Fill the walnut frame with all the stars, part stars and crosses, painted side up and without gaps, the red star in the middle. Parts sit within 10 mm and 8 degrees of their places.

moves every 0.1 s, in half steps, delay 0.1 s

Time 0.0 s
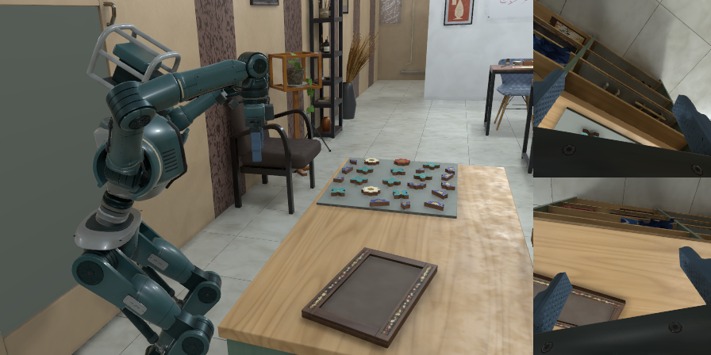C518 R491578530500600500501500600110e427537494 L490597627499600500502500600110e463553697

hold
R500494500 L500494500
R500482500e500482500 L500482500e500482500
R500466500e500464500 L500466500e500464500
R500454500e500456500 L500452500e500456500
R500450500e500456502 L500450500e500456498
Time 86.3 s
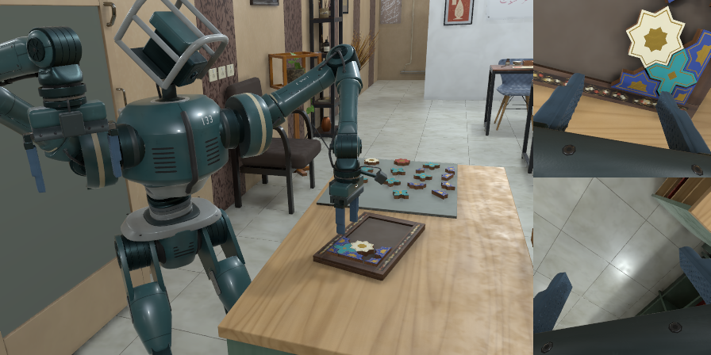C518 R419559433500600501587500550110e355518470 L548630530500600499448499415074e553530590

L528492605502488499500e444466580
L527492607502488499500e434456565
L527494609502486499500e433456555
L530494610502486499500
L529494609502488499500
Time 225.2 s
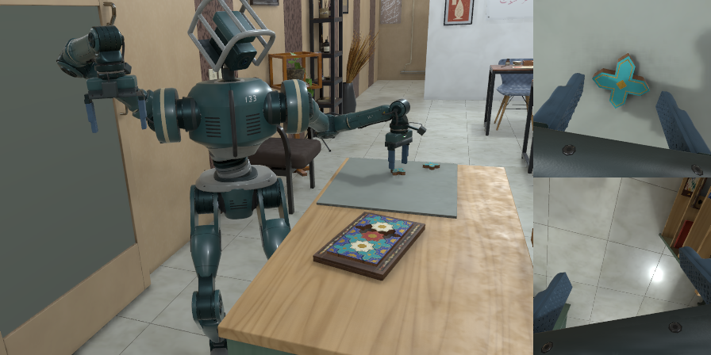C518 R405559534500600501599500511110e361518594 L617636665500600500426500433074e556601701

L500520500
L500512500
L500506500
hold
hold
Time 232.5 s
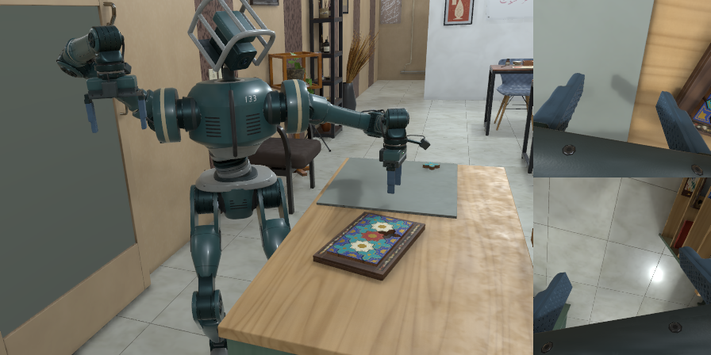C518 R405559534500600501599500511110e361518594 L593627586499600499454499411074e596592659

L565496596503490500500e461522569
L565496596503492500500e459524559
L565498593503492497500e461516552
L565500596503490497500
L563500595501490499500
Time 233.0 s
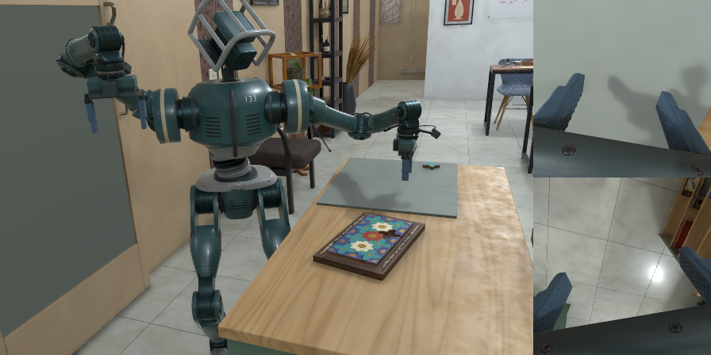C518 R405559534500600501599500511110e361518594 L612627614500600499462499407074e585598677

L563500595501492499500
L563500595501492499500
L563500595501492499500
L565502596503492500500
L563502595503492500500e494492511
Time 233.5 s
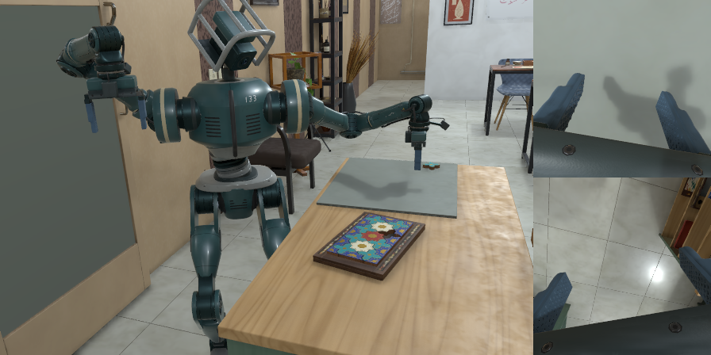C518 R405559534500600501599500511110e361518594 L629627640500600499470499405074e577598687

L563504595501490499500e498492507
L562506590501490499500
L561508589501492499500
L556510582501492499500
L550512572501492499500
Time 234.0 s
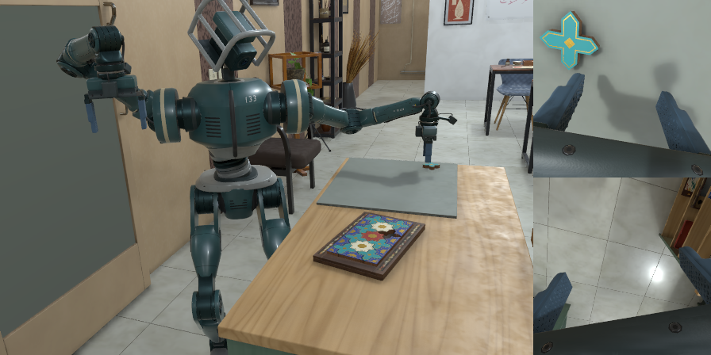C518 R405559534500600501599500511110e361518594 L645629665499600500478499402074e577594689

L540512556500494497500e514496486
L528514537e512510483
L518516522e506508489
L510508510
hold
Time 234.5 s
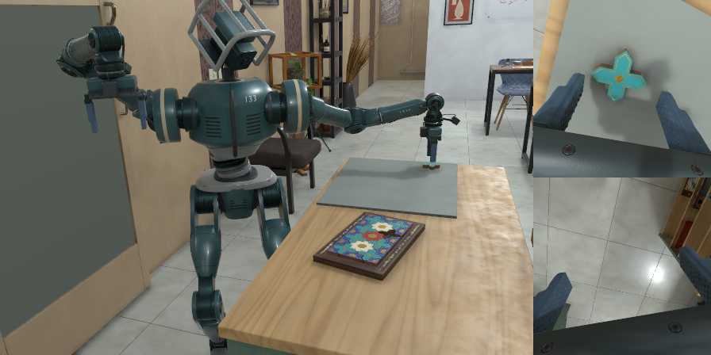C518 R405559534500600501599500511110e361518594 L653633677500600499481499402074e580593686

hold
L501508501
L501518501
L501526501
L501526501
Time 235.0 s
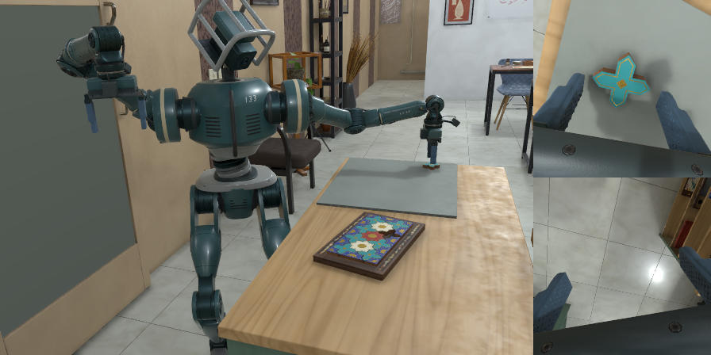C518 R405559534500600501599500511110e361518594 L653635677500600500481500402074e580594686

L501518499
L501510499
L500504500
hold
hold
L500500500500500500460
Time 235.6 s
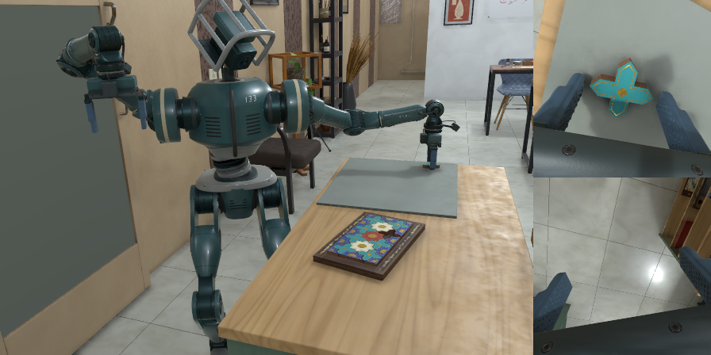C518 R405559534500600501599500511110e361518594 L653640677500600500481500402074e580595685

L500500500500500500460
L500500500500500500460
L500500500500500500460
L500498500500500500490
L500486500500500500490
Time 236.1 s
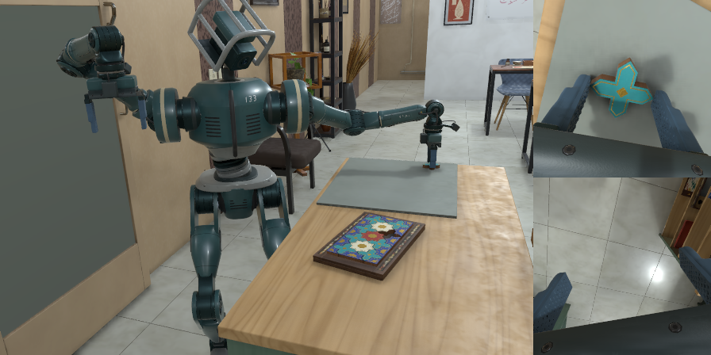C518 R405559534500600501599500511110e361518594 L653640677500600500481500402063e580595685

L499474496500500500490
L486468474
L473470449500502500500
L460476424500506500500e490522498
L452484410501508501500e495526491
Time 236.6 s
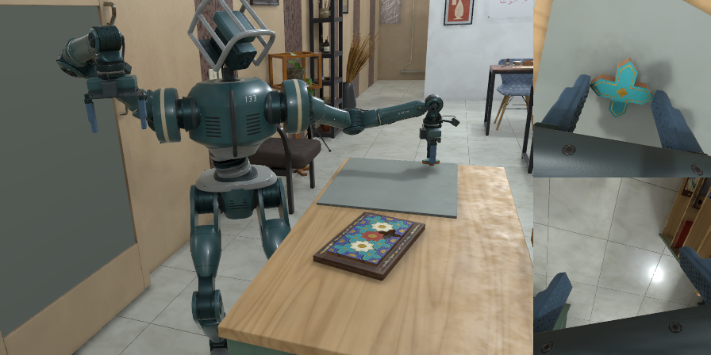C518 R405559534500600501599500511110e361518594 L650633671501600500481500402063e579595687

L448488403500508503500
L447488401499508501500
L447490401499508501500
L448492400499508501500e512504483
L448494397499508501500e519490485
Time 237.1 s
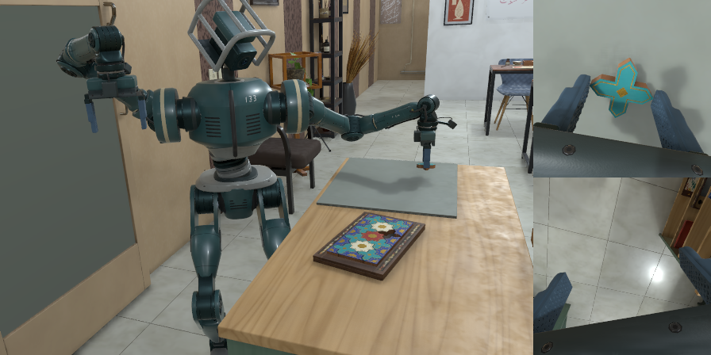C518 R405559534500600501599500511110e361518594 L636629646500600501473501404063e578601684

L447494399499508501500
L447494399499508501500
L448494397499508501500
L448496397499508501500e536472465
L448498400499508501500e539462465
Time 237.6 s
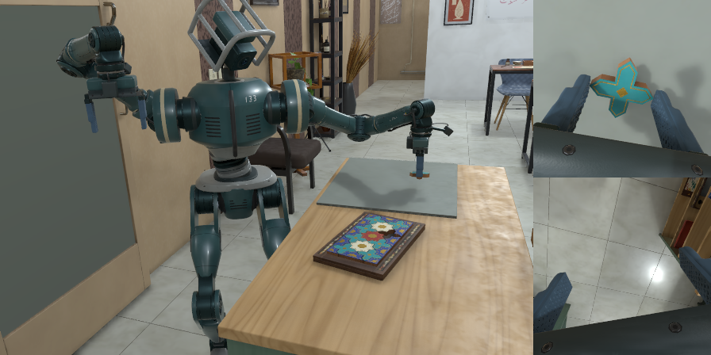C518 R405559534500600501599500511110e361518594 L622628618500600501466501406063e585599676

L445498400499508501500e541466453
L447498399499508501500
L448498400499510501500
L447498399497510500500
L447500399497508500500
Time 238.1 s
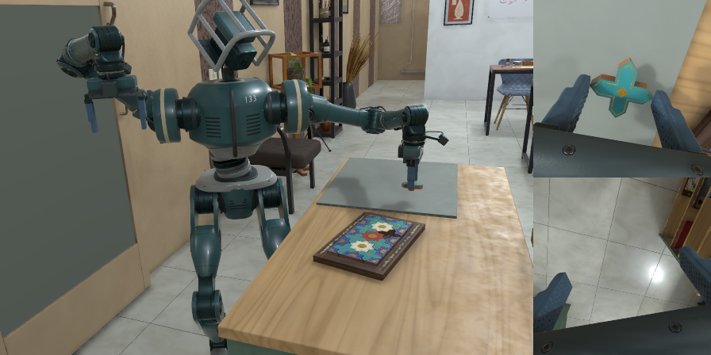C518 R405559534500600501599500511110e361518594 L608627591500600501458501409063e596589662

L447500399499508501500
L448500397499508501500
L447502399499508501500
L448504400499508501500
L448506400499508501500
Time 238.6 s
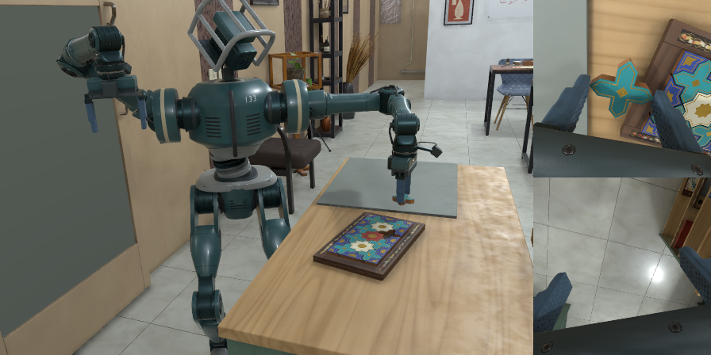C518 R405559534500600500599500511110e361518594 L595627566500600501452501412063e602564637

L450508401499508501500
L449508404497508500500e454442389
L455512416497508500500e448450400
L465512431499508501500e455472421
L477516453e470494449
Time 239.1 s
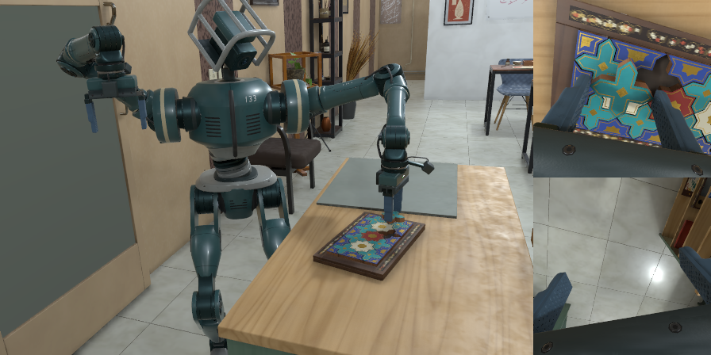C518 R405559534500600500599500511110e361517594 L580630538500600501445501416063e592545606

L486518469497502500500
L493510484
L497502494
hold
hold
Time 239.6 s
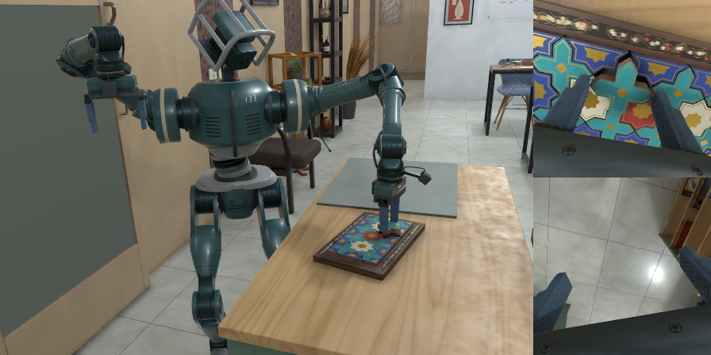C518 R405559534500600501599500511110e361518594 L576633531500600500444500417063e587545598

L501502499
L501506499
L501510499
L501512499
L500512500
L500510500e496498496
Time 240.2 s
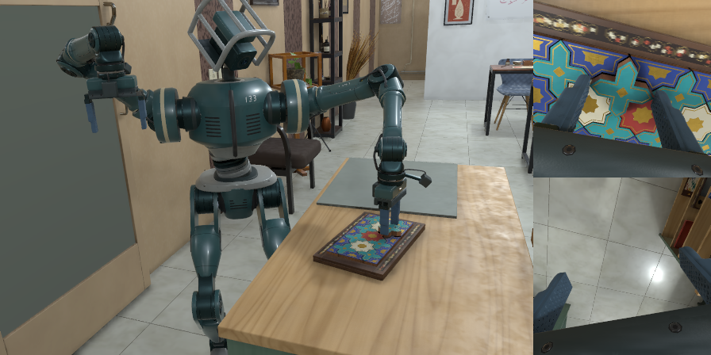C518 R405559534500600501599500511110e361518594 L577635531500600500444500417063e587546597

L500510500e492494491
L500510500e492494491
L500508500
L500504500500500500510
L500502500500500500505
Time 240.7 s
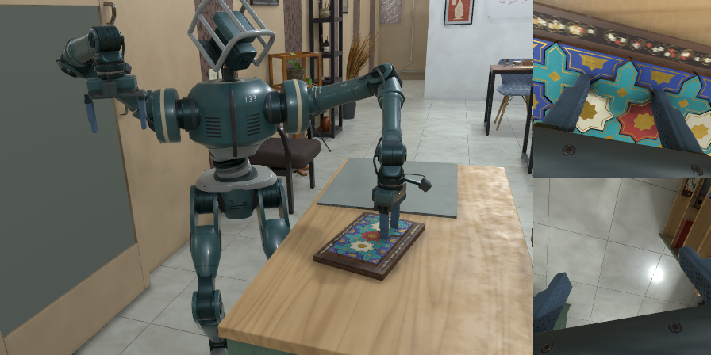C518 R405559534500600501599500511110e361518594 L577637531500600500444500417063e586545595

L500498500
L500488500
L501478501500498500500
L501472504500488500500
L503470511500478500532
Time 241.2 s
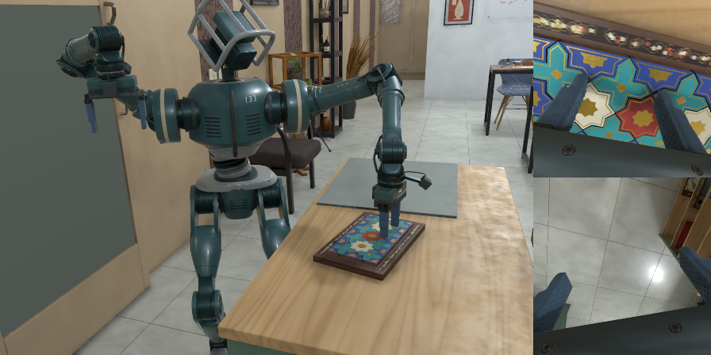C518 R405559534500600501599500511110e361518594 L577635531500600500444500417068e586544596

L507470524500470500500
L511472534500466500500
L513476546501464501500
L515482553501464501500
L516488554500464500500
